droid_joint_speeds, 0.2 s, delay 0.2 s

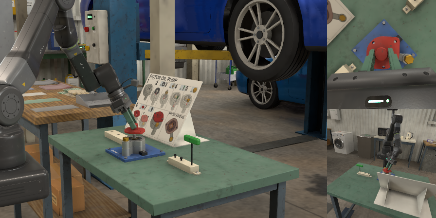R joints -32 48 94 -47 36 -73, 596 170 916, 38 -27 -88, -60 -80 -1, 29. Torso joints 494. Base. Camera -172 -1338 1298, 51 84 -19, 86 -52 -1

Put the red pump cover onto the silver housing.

[0.01, 0.05, 0.01, -0.06, -0.04, 0.07, 1.00, 0.000, 0.000, 0.000, 0.00]
